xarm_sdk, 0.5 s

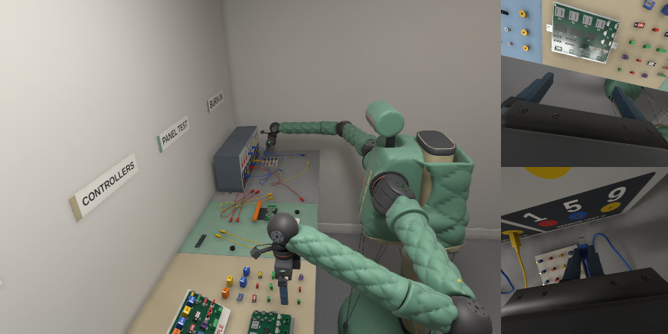R 788 -847 83, 42 0 -91, 0 -100 0, 15. L 456 698 256, 0 0 -100, 0 -100 0, 110. Base. Camera 341 1438 987, 23 -89 -40, -97 -20 -10
right.set_servo_cartesian([788.2, -847.5, 82.6, -179.8, -24.9, -0.3])
right.set_gripper_position(114)
left.set_servo_cartesian([456.3, 697.7, 255.7, -179.9, 0.1, 0.1])
left.set_gripper_position(850)
base.move(0.0, 0.0, 0.0)

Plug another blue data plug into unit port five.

right.set_servo_cartesian([794.1, -848.0, 76.0, -179.9, -25.0, -0.4])
right.set_gripper_position(0)
left.set_servo_cartesian([455.8, 697.8, 256.2, -179.9, 0.1, 0.1])
